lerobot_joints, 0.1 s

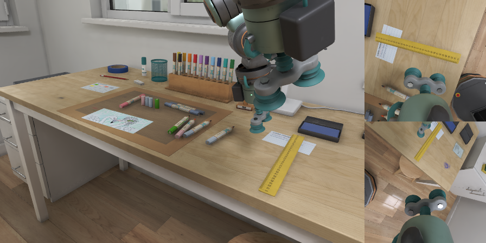R joints 136 10 50 114 37 -2 93, 542 -27 1013, 45 22 -86, 87 9 48, 40. L joints 122 -9 -6 88 -10 -16 145, 652 211 857, 28 -2 -96, -67 -72 -19, 40. Torso joints 640. Camera 383 -264 1088, 17 90 -41, 98 -18 3
{"right_j1.pos": 136.2, "right_j2.pos": 9.9, "right_j3.pos": 49.9, "right_j4.pos": 113.5, "right_j5.pos": 37.2, "right_j6.pos": -1.5, "right_j7.pos": 93.3, "right_grip.pos": 100, "left_j1.pos": 121.6, "left_j2.pos": -8.6, "left_j3.pos": -6.5, "left_j4.pos": 88.4, "left_j5.pos": -9.9, "left_j6.pos": -16.3, "left_j7.pos": 145.1, "left_grip.pos": 100, "t1.pos": 640.1}

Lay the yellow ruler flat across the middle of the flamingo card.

{"right_j1.pos": 136.2, "right_j2.pos": 9.9, "right_j3.pos": 49.9, "right_j4.pos": 113.4, "right_j5.pos": 37.1, "right_j6.pos": -1.6, "right_j7.pos": 93.2, "right_grip.pos": 100, "left_j1.pos": 112.6, "left_j2.pos": -8.3, "left_j3.pos": -4.7, "left_j4.pos": 70.8, "left_j5.pos": -9.1, "left_j6.pos": -33.4, "left_j7.pos": 147.5, "left_grip.pos": 100, "t1.pos": 640.0}
